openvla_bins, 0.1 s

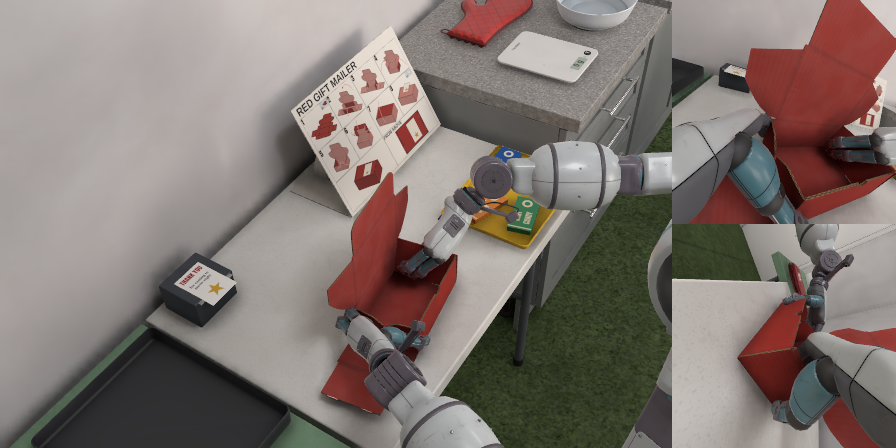R 176 82 1772, -50 43 76, -46 60 -65, 33, tips 22 31 152, 30 86 154, 6 83 154. L 110 211 1645, 45 -4 89, 85 31 -42, 119, tips 22 18 148, 30 -139 144, 6 -137 148. Base. Camera 1338, -8 -72 -69

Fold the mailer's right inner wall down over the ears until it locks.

129 127 129 118 124 134 58 128 128 128 128 126 128 128 126 128 128 128 128 128 128 128 255 128 128 128 128 128 128 128 128 128 128 128 128
